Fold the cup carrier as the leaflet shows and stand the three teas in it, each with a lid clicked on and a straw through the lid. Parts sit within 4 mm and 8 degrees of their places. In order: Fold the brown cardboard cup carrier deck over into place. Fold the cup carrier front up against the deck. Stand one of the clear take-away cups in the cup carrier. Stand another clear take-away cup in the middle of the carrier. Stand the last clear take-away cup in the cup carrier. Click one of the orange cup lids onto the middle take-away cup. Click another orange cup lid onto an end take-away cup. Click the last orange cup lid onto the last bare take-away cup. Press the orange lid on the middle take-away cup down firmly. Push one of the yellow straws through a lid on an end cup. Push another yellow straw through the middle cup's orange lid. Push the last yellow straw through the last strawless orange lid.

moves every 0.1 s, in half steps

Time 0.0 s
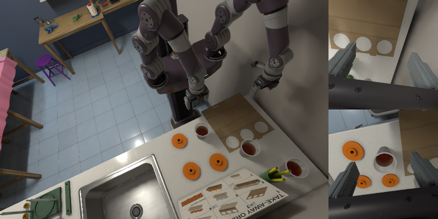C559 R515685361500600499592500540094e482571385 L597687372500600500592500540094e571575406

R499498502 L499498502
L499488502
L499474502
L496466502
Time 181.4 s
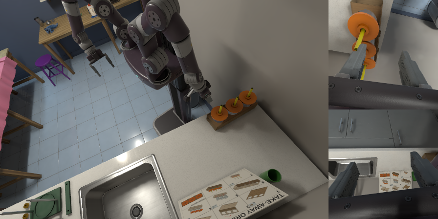C559 R377669427533585459577500564094e387558463 L530688373532594514458501591060e490570381

L503502500500500500497
L518508494500498500500
L536516486500496500497
L547520480500496500500
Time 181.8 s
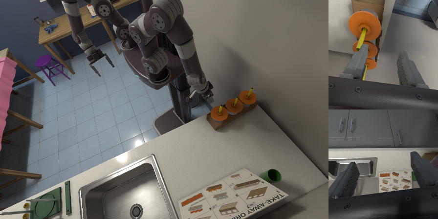C559 R377669427533585459577500564094e387558463 L534689372531594515457500590054e494572379

L551522478500496500497
L552522476500496500500
L549520477500494500500
L547520480
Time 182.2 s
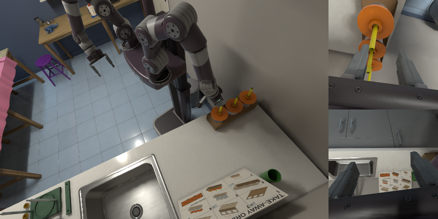C559 R377669426533585459577500564094e387558463 L544695367530594516454499589051e503577373

L541518483500496500500
L526510488
hold
hold
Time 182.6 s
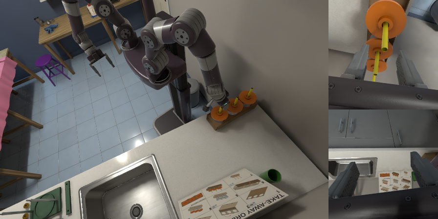C559 R377668426533585459577500564094e387558463 L551697364529594517452499588051e508580371

hold
hold
L473486503498500499540
L449474504500500500540
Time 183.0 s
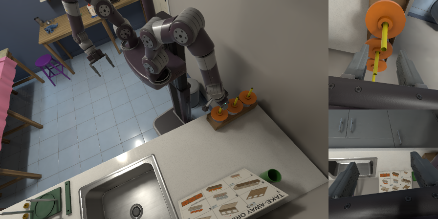C559 R377668426533585459577500564094e387558463 L547696364530594516452500588072e504578372

L434464506501500498538
L428464507
L431466506
L441472504
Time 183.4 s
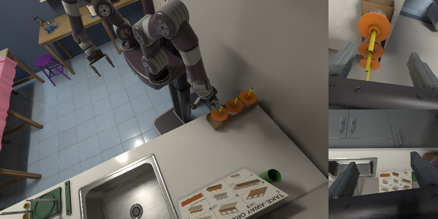C559 R377669426533585459577500564094e387558463 L535689365531594517452500588094e495572374

L465482504
L487494502
hold
hold
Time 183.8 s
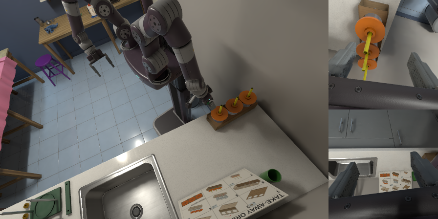C559 R377669426533585459577500564094e387558463 L530687365530594517452499588094e491570375

hold
hold
hold
hold
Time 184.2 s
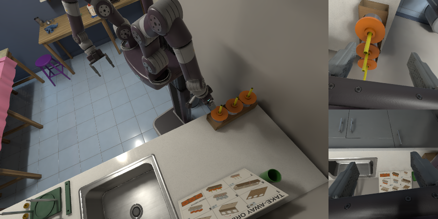C559 R377669426533585459577500564094e387558463 L530687365530594517452499588094e491570375

hold
hold
hold
hold
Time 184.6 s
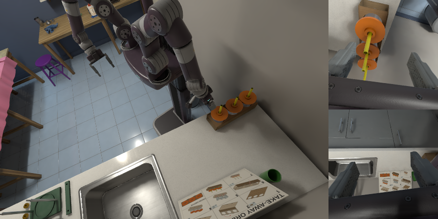C559 R377669426533585459577500564094e387558463 L530687365530594517452499588094e491570375

hold
hold
hold
hold
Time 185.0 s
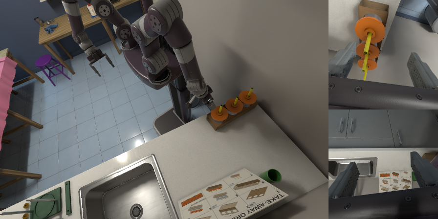C559 R377669426533585459577500564094e387558463 L530687365530594517452499588094e491570375

hold
hold
hold
hold
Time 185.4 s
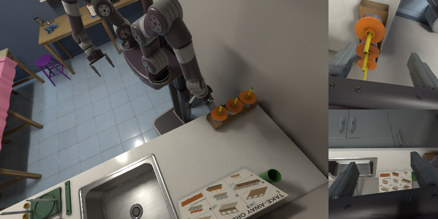C559 R377669426533585459577500564094e387558463 L530687365530594517452499588094e491570375

done
